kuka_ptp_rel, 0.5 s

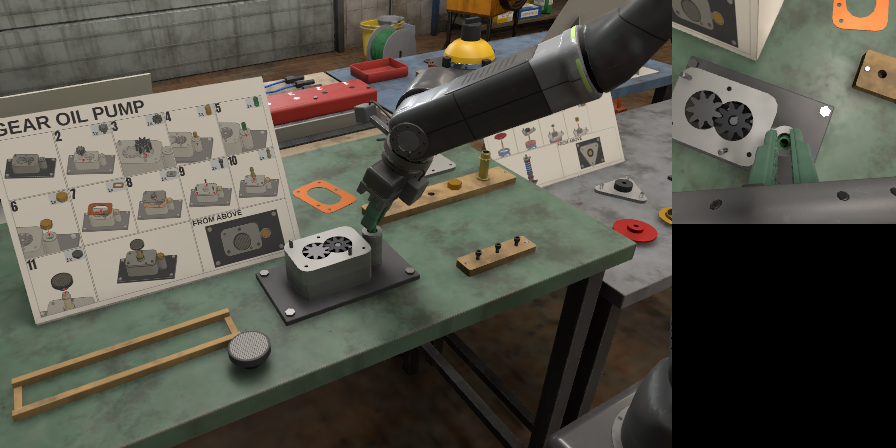R joints -33 19 101 -7 37 15, 502 188 935, 37 15 -91, 38 -93 0, 11. Torso joints 352. Camera -122 593 1401, 74 -40 -54, -49 -87 -3

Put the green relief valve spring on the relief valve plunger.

PTP_REL {A1 0.01, A2 0.49, A3 0.42, A4 -0.14, A5 -0.87, A6 0.15}
GRIP(25.2)
